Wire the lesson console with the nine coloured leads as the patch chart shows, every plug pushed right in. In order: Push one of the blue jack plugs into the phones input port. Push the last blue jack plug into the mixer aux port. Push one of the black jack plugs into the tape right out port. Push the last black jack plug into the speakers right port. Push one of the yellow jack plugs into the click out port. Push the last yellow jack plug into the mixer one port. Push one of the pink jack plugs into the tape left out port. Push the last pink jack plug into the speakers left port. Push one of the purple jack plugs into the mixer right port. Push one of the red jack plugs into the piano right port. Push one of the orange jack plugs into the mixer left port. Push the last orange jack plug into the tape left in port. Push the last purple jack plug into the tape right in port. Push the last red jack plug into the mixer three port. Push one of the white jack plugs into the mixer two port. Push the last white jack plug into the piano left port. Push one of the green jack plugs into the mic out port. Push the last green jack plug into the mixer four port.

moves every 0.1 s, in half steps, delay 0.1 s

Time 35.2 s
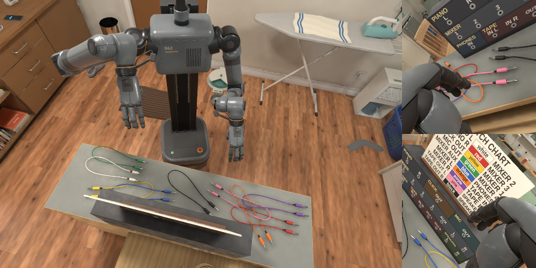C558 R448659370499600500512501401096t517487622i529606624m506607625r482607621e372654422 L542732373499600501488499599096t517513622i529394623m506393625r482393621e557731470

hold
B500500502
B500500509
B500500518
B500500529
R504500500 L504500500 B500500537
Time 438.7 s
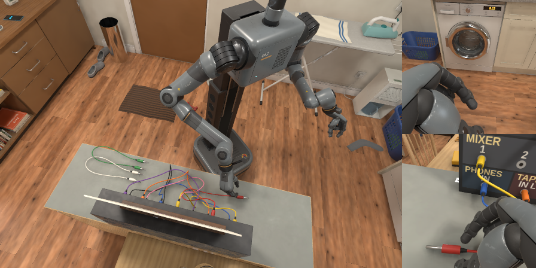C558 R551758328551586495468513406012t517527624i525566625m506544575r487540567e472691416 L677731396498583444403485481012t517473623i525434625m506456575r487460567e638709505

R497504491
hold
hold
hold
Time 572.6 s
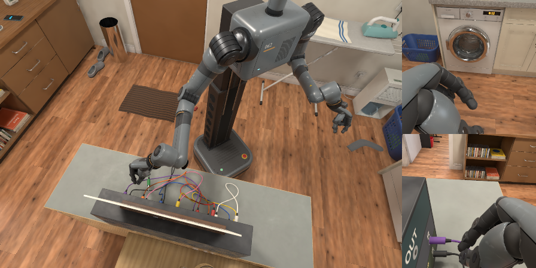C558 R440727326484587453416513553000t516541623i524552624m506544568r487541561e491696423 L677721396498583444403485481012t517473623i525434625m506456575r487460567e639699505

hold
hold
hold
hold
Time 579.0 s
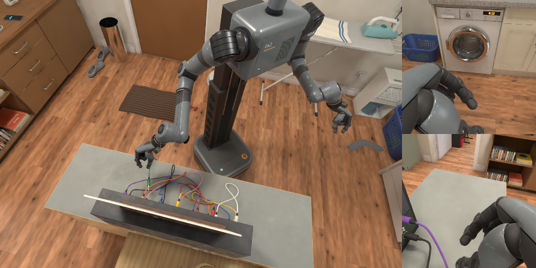C558 R444738349497586450405513527007t516530624i525563625m506544575r487540567e488687456 L677721396498583444403485481012t517473623i525434625m506456575r487460567e639698505

R501554510501492498500e501494510
R502554508501492498500e507502504
R502552508500492500500e508504503
R500540507e506504502
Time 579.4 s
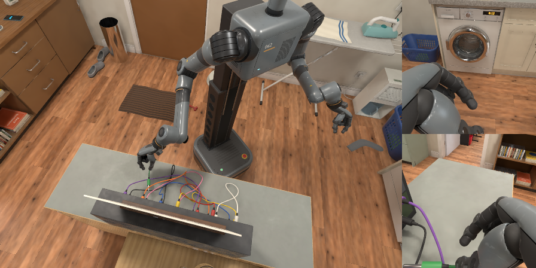C558 R445748351501587450403513522006t517531624i525562625m506544575r487540567e489686457 L677721396498583444403485481012t517473623i525434625m506456575r487460567e639698505

R500528504500498500500
R501514503500498500500
hold
R500500500
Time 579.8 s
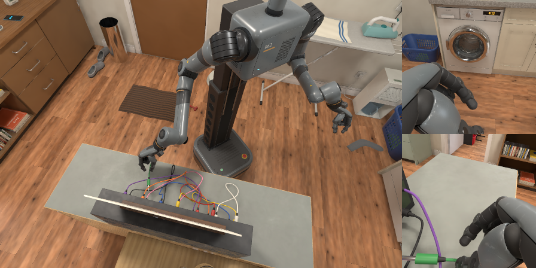C558 R445753352501587450403513520006t517531624i525562625m506544575r487540567e490687457 L677721396498583444403485481012t517473623i525434625m506456575r487460567e639699505

hold
hold
hold
hold
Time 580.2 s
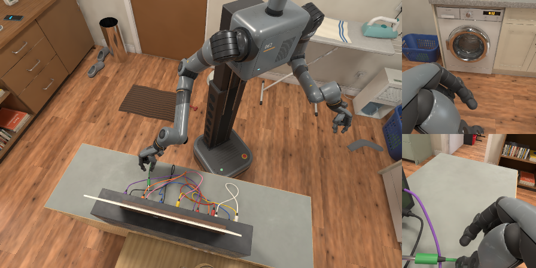C558 R445753352501587450403513520006t517531624i525562625m506544575r487540567e490687457 L677721396498583444403485481012t517473623i525434625m506456575r487460567e639699505

hold
hold
hold
hold
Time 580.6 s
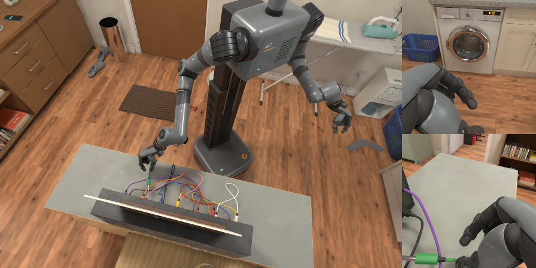C558 R445753352501587450403513520006t517531624i525562625m506544575r487540567e490687457 L677721396498583444403485481012t517473623i525434625m506456575r487460567e639699505

hold
hold
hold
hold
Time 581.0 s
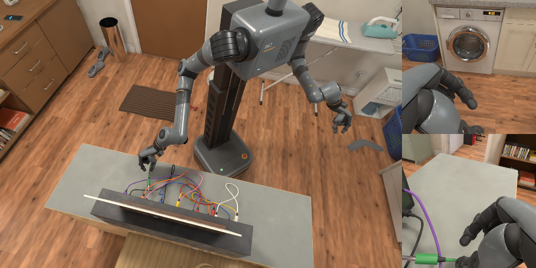C558 R445753352501587450403513520006t517531624i525562625m506544575r487540567e490687457 L677721396498583444403485481012t517473623i525434625m506456575r487460567e639699505

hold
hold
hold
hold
